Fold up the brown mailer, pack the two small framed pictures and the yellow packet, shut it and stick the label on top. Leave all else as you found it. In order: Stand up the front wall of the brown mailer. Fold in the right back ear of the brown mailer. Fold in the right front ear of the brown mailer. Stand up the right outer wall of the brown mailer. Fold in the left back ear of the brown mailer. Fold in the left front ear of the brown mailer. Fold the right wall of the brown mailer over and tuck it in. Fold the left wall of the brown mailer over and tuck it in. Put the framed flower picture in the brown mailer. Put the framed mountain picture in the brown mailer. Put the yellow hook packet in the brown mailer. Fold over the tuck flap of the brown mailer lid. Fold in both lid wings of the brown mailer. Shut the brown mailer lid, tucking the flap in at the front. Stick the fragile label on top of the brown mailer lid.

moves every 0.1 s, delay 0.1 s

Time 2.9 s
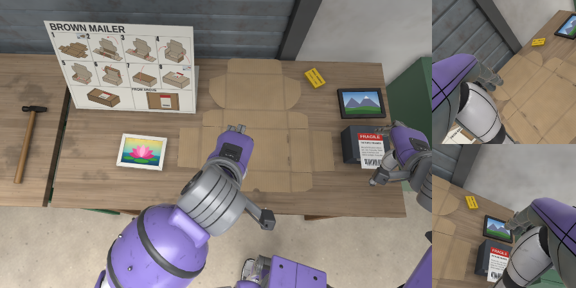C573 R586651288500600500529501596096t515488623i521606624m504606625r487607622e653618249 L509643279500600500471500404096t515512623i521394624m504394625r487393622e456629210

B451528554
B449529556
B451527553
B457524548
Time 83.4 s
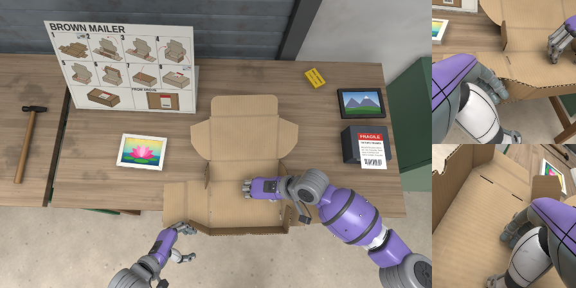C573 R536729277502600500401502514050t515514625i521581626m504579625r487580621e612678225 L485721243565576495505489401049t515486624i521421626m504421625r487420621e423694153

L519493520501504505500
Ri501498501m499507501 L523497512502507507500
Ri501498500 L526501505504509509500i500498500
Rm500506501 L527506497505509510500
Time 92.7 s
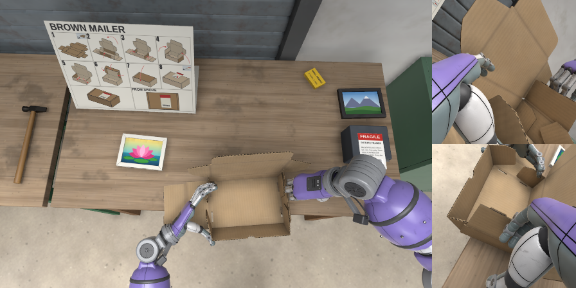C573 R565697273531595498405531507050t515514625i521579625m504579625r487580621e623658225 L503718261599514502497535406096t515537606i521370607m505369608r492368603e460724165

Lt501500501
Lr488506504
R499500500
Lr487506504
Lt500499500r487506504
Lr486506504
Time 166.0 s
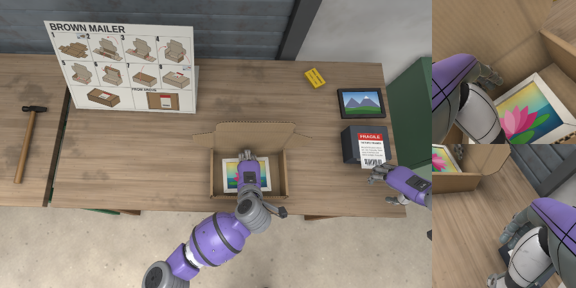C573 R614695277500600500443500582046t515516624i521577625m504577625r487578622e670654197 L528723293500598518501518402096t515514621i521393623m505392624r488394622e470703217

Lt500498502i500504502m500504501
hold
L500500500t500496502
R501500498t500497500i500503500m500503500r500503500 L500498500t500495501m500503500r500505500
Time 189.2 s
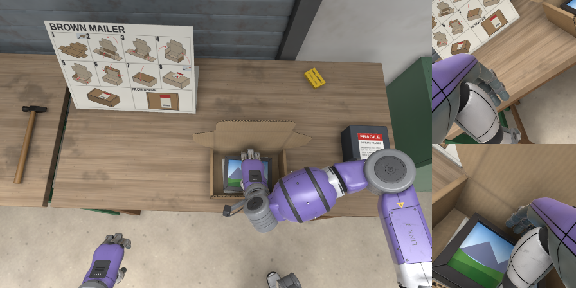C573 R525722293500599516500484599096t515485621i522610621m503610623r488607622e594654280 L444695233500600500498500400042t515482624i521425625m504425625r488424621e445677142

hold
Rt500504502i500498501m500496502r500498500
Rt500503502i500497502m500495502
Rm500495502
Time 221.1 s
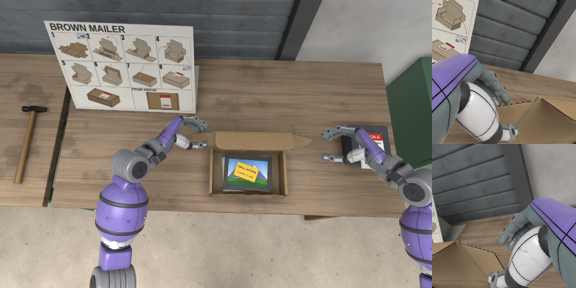C573 R575681306420559509511500599040t515519624i521574625m504575625r487575622e625676205 L493688313582558503505498400030t515476624i521430625m504431625r487430622e441688218

R498503508500500501500
hold
hold
hold
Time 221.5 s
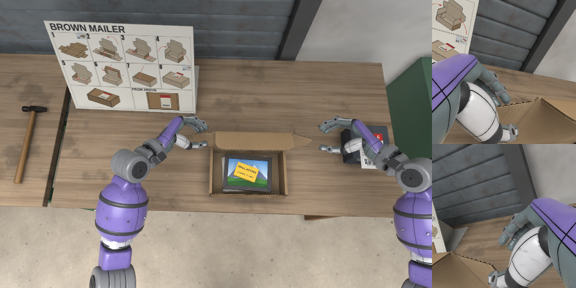C573 R574682310418557508510501599040t515519624i521574625m504575625r487575622e620678211 L492688313582558503505498400030t515476624i521430625m504430625r487430622e441688218

hold
L501501500
R500500500
hold
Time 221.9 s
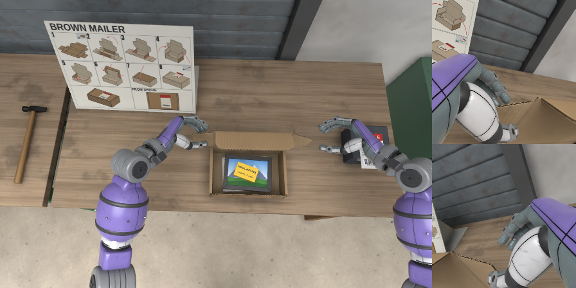C573 R574682310418557508510501599040t515519624i521574625m504575625r487575622e620678211 L493689313582557503505498400030t515476624i521430625m504430625r487430622e441688218

hold
R498502497502503500500t500505500i500496500m500496500r500494500 L500500500501500500500t500496500i500504500m500504500r500505500
R495503494504505500500 L500500499
R489505496503503500500t500505500i500496500m500496500r500494500 L500500499501500500500i500504500m500504500r500505500
R483508501501501500500t500504500i500496500m500496500r500494500 L500499499502500500500t500497500i500504500m500504500r500506500
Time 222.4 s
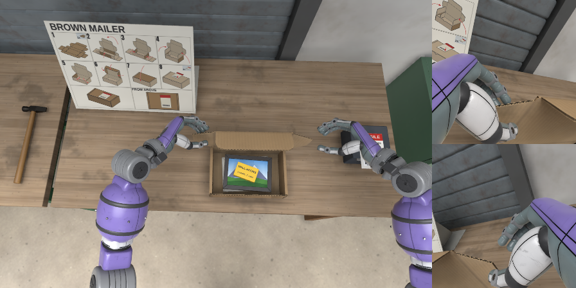C573 R573683309419557513514498599034t515523624i521572625m504572625r487570622e622679208 L493689313582557504505499400025t515473624i521433625m504433625r487434622e441688218

R480511504500501500500t500504500i500496500m500496500r500494500 Lt500497500i500504500m500504500r500505500
R479510504t500504500i500496500m500496500r500494500 L500500500502499500500i500505500m500504500r500506500
R481509503500501500500t500504500i500496500m500496500r500494500e495503504 L500500499t500497500i500505500m500504500r500506500
R482508503t500504500i500496500m500496500r500494500e496502504 L500501499501500500500t500497500i500505500m500504500r500506500
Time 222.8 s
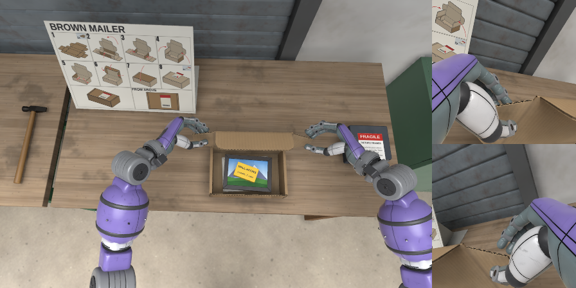C573 R565687310419557514516497599024t515527624i521567625m504567625r487563622e620682209 L493688313582557506506502400017t515470624i521438625m504438625r487440622e440689217

R488505502500502500500t500504500i500496500m500496500r500494500 L500501499501499500500t500497500i500505500m500504500r500506500
Rt500504500i500496500m500496500r500494500 Lt500496500i500505500m500505500r500505500
R500500499500502500500t499504500i500496500m500496500r500494500 L500499499500498500500t500496500i500505500m500505500r500501499
R501500499500502500500t499504500i500496500m500496500r500495500 Lt500496500i500505500m500505500
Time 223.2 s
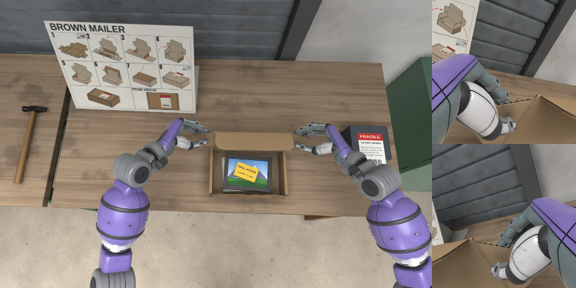C573 R560689311419557516518497598015t516532624i521562625m504562625r487556622e619682211 L493689313582557507507503400008t515467624i521444625m504443625r487447622e440690217

R500500499t500505500i500496500m500496500 L500500499500499500500t500496500i500504500m500505500
R500501498500503500500t500505500i500496500m500496500 L500500498500497500500t500496500
R498502494501511500500t500505500i500496500m500496500 L501501494501488500500t500498499i500502499m501500499
R496502489502519500500t500500499i500495500m500496500 L503502489501480499500t501493498i499505498m501501499
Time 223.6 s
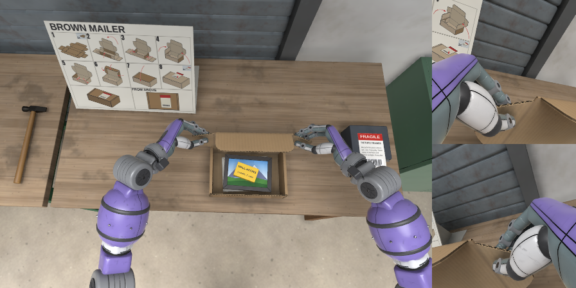C573 R560689311420557519521498598006t515537625i521557625m504557625r487552622e619682209 L493689313581557510510503401001t515463625i521448626m503447626r487446621e439691216

R494501487502522501500t500499499i500495500m500495500 L505502486501477499500t501490496i499507497m501503498r500501500
R493501489501523502500i500495500m500495500 L507502487502476499500i499506497
R492501491501524502500t501507499i500499499m500501500r501497499 L509502489501476498500t501490497i500506498m500505498r501504499
R491502491501524501500t501512497i499498498m500501499 L509502490501476498500t502490497i500505498r501505498
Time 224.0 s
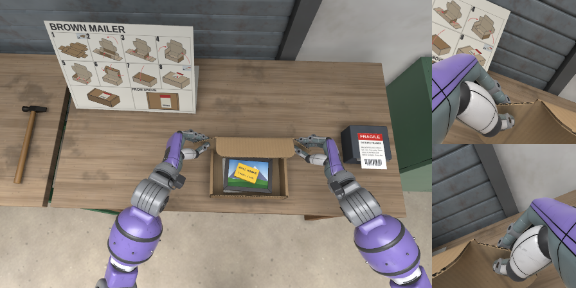C573 R558690306429556544550495586001t515536624i521552626m504552625r487553623e620688205 L494689308574556537542506409000t515463624i521450625m504447625r487444622e440701209

R489501492501524502500t501515496i499497497m500500498r501496498 L511502490501475498500e530516495
R488501494500523502500t501511497i499494497m500497498 L513502491500476498500e525507501
R486502495500523502500 L515502493499476498500e526501507
R483502495500522502500i500491497 L517502494500476498500e533500508
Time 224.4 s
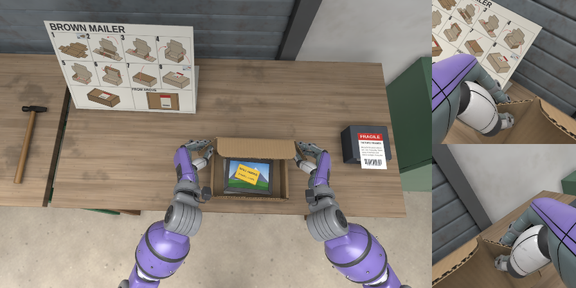C573 R556690304449553567578495563000t515541624i521555625m504555625r487553622e610698208 L496689305557554563572505431000t515461624i521448625m504447625r487445622e450708206

R481504493503516502500i500492497r500497499 L519503494502480498500i499508497r500502499
R482507491506509501500r500498499 L519505493504486498500
R486510488508503500500 L515509489507494499500
R488513486509500500500r500499500 L512512486509499499500t499493498m500504498r500499501
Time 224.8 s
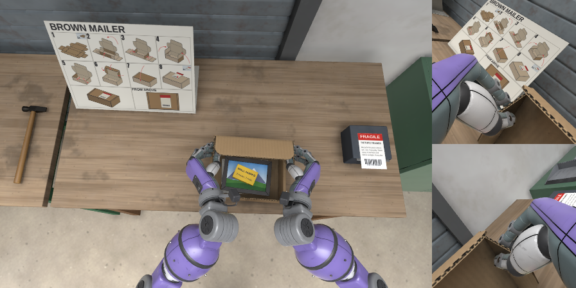C573 R552690301467548582591494540000t516543624i522559626m504556625r487551622e597704211 L500690303536550579590505456000t517461624i522444627m504447625r488449620e463709208

R489516486509498500500 L511515485510502499500t499492497m500504498
R490519487509497500500 L511517486511503500500
R490521488508497500500t500506497m500494497r501497499 L510519488510503500500e491513481
R491523489508498500500 L509520489509503500500
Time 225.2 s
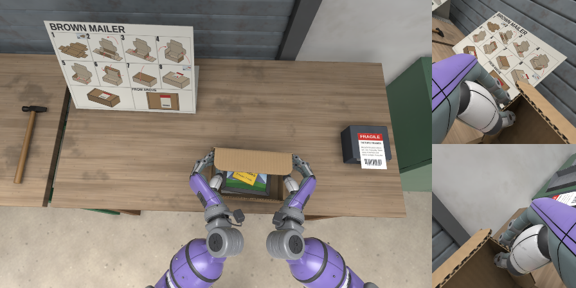C573 R551693295469534589592487537001t517544623i522562627m504558626r487552622e599709203 L501693296533535587591512460001t518459623i522440628m504445626r488447621e461716199

R492523491508498500500 L508521490509503500500
R493524493508497500500e503507484 L508521491509503500500
R495525494507497500500e503506486 L507522492509503500500
R496524495507498500500e501506487 L506520494509503500500
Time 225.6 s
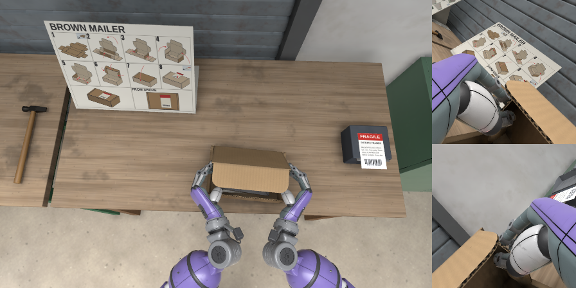C573 R551699290469519593592481535001t518544623i522562627m504558626r487552623e601713195 L501699291533521592591518463003t517459623i523437628m503445626r488447621e457721190

R497523495508498500500e499506488 L504520494509503500500
R497521495507498500500e499505490 L503518494508502500500
R497517497503499500500 L504513496505502500500
Lt500492497m500503499r500501500
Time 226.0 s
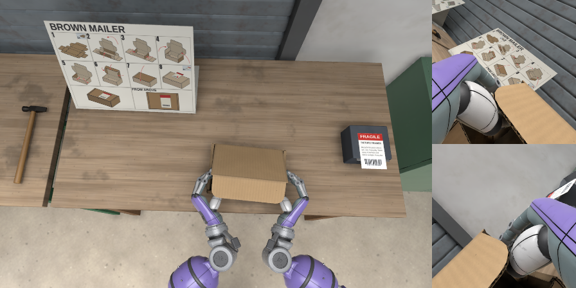C573 R551706287468506594592477533001t517543623i522561627m504558626r487552623e602715190 L501707288534508594591522465002t517459623i522438628m504447626r488447621e455723185

hold
L505502501499502501500
Rt499506498i499491498m500496499 Lt500494498i498514496m501501499
Rt500502499i500497499m500499499r500499500 Lt500498500i499505499m500501500
Rt500499500i500501500m500501500r500501500 Lt500501500i500499500m500499500r500499500
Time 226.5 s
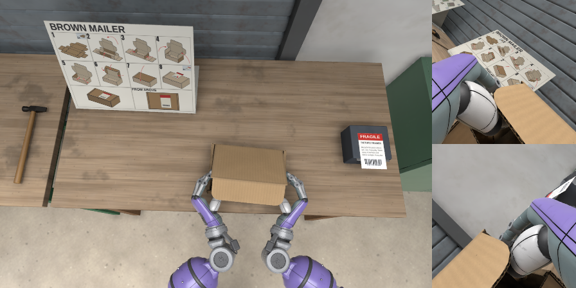C573 R551707286468505595592476532001t517543623i522561627m504558626r487552623e601716189 L501707287535506594591523465002t517460623i522438628m503447626r488448622e454723184

Rt500498500m500501500r500501500 Lt500501500i501499500m500499500r500498500
R498505502t500498500i500501500m500502500r500502500 Lt500502500i501499500m500498500r500498500
Rt500497500i500501499m500502499r500502500 Lt500503500i500500499m500498499r500498500
Rt499493501i499503499m500505500r500509500 Lt500507500i499495499m500493499r500492500
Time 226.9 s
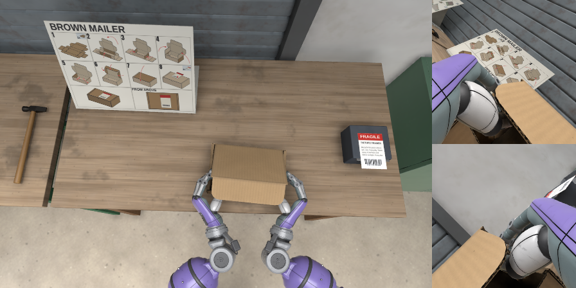C573 R550707286467505594592477533006t518541623i523565627m504560626r487554623e601716189 L501707287535506593590524464007t517461623i523433629m503444626r488445622e454723184

Rt498486501i499507498m500511499r499518498 Lt499513501i499494497m500485500r500486499
Rt498484502i499509498m500513500r500518498 Lt499517501i499489497m501486499r500485499
Rt499487501i499507499m500508500r501514498 Lt499512501i498494495m501485498r500488499
Rt499492500i499502500m500502500r501505500 Lt499506500m501493499r500491500
